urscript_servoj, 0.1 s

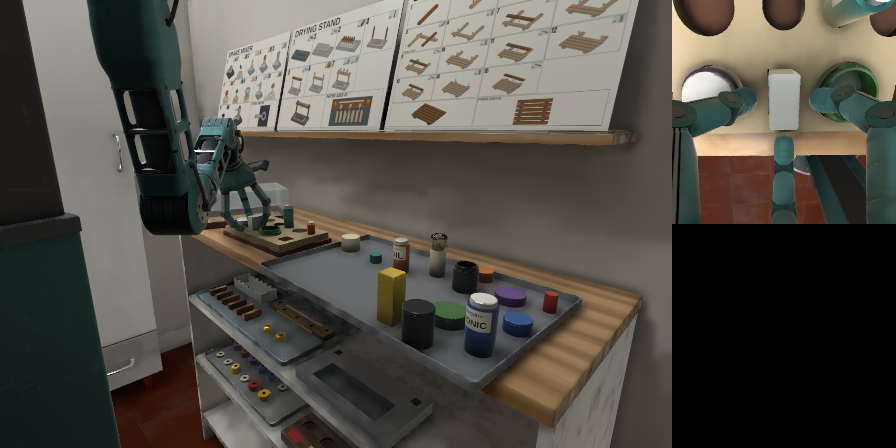R joints -33 4 119 1 -78 158, 425 187 52, 21 -12 -97, -65 -76 -5, 49, tips 0 -33 152, 29 17 152, -28 16 152. Torso joints 714. Camera -217 -525 287, 79 55 -25, 57 -82 -1
servoj([-0.5682, 0.0670, 2.0752, 0.0259, -1.3626, 2.7661])
rq_move(171)
set_thumb([0.000, -0.033, 0.152])
set_index([0.029, 0.017, 0.152])
set_middle([-0.028, 0.016, 0.152])
set_torso([0.714])

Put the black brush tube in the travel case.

servoj([-0.5642, 0.0697, 2.0882, 0.0288, -1.3779, 2.7631])
rq_move(170)
set_middle([-0.029, 0.017, 0.152])
